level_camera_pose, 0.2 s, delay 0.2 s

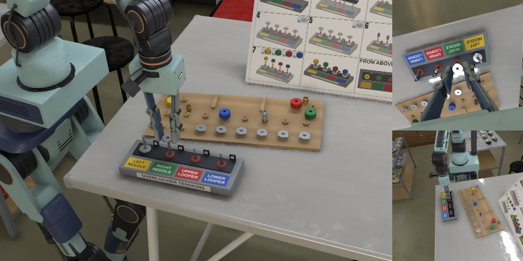R -125 776 953, 0 100 0, -94 0 34, 26. Base. Camera 870, -5 63 77, 100 8 0
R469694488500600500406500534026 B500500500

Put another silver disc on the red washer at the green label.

R469701488501600500406500534020
